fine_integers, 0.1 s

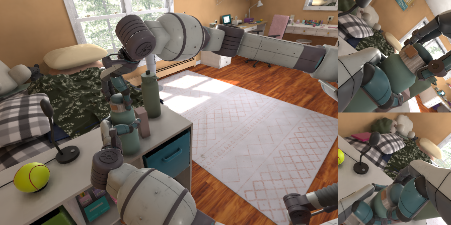R 935 -66 229, 0 1 -100, 83 -56 -1, 60, tips 18 16 153, 31 97 154, 6 97 154. L 921 -91 137, -42 -89 -16, -91 42 0, 55, tips 21 -21 152, 30 -98 153, 6 -95 154. Camera 690 455 540, 11 -82 -56, -99 -9 -6
93476,-6610,22885,-27606,-14762,-124,6038,1848,1644,15298,3069,9736,15449,599,9709,15437,92101,-9068,13712,9700,-15251,8217,5520,2148,-2072,15187,3012,-9784,15331,628,-9482,15378

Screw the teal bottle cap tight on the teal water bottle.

93522,-6764,22845,-29128,-11809,74,4578,2447,5115,14609,2942,7495,15036,604,8637,15213,92146,-8875,13731,9778,-15286,8317,4020,2248,-4920,14719,2963,-7898,15130,678,-8224,14935
